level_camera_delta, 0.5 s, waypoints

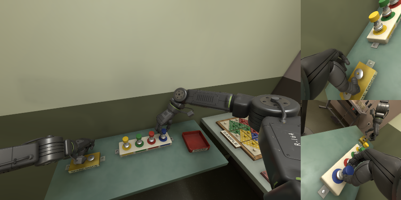R 69 473 412, 1 100 0, -90 1 -43, 21, tips 15 23 104, 20 56 106, 5 57 105, -8 36 47, -18 35 43. L -274 501 301, 0 100 0, -14 0 -99, 24, tips 13 -14 91, 13 -65 92, 5 -37 63, -8 -34 56, -18 -32 50. Base. Camera 1318, 0 56 83, 100 0 0

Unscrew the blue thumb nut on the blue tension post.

R499499500499498501505t500498500i500503500m500503500r500500500l501499501 L500500500500500500499t500499499i499501500m500500500r500500500l500500500 B500500500
